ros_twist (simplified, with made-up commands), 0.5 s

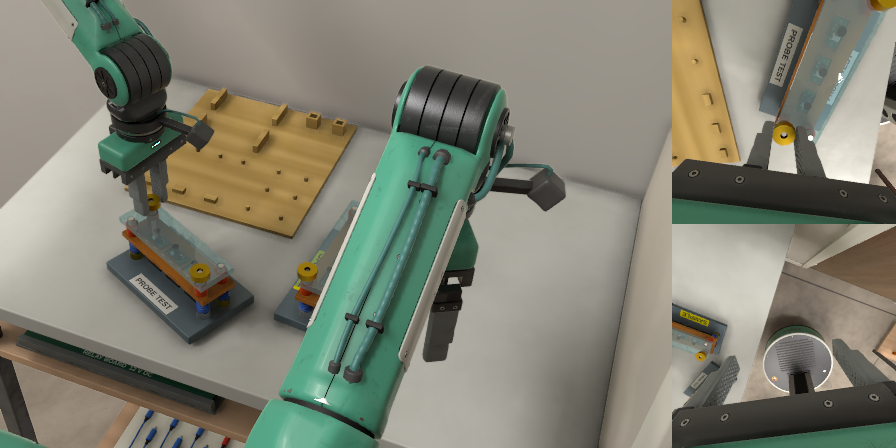R 578 10 301, 0 0 -100, 0 -100 0, 110. L 312 407 103, 1 0 -100, -70 -72 -1, 25. Base. Camera 384 -530 917, 14 72 -68, 99 -15 5

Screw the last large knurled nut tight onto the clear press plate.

right_twist: {linear: {x: 0.000, y: 0.000, z: 0.000}, angular: {x: 0.00, y: 0.00, z: 0.00}}
right_gripper: {position: 0.110}
left_twist: {linear: {x: 0.001, y: 0.001, z: 0.001}, angular: {x: 0.02, y: 0.01, z: -2.05}}
left_gripper: {position: 0.021}
cmd_vel: {linear: {x: 0.000, y: 0.000}, angular: {z: 0.000}}
